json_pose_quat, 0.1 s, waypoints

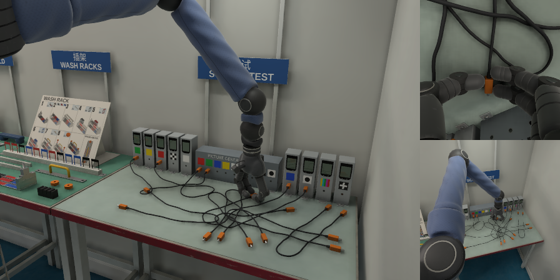R 417 -871 4, 11 -8 -99, 90 44 6, 9, tips 0 -19 159, 15 9 160, -15 16 160. Base. Camera -601 -589 543, 95 -12 -30, -12 -99 2
{"arm": {"position": [0.417, -0.871, 0.004], "rotation": [0.065, 0.528, 0.846, -0.004], "gripper": 0.009, "thumb": [0.000, -0.019, 0.159], "index": [0.015, 0.009, 0.160], "middle": [-0.015, 0.016, 0.160]}, "base": [0.000, 0.000, 0.000]}

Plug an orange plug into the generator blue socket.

{"arm": {"position": [0.417, -0.872, 0.004], "rotation": [0.064, 0.528, 0.847, -0.004], "gripper": 0.000, "thumb": [0.000, -0.004, 0.151], "index": [0.015, 0.000, 0.154], "middle": [-0.015, 0.004, 0.154]}, "base": [0.000, 0.000, 0.001]}
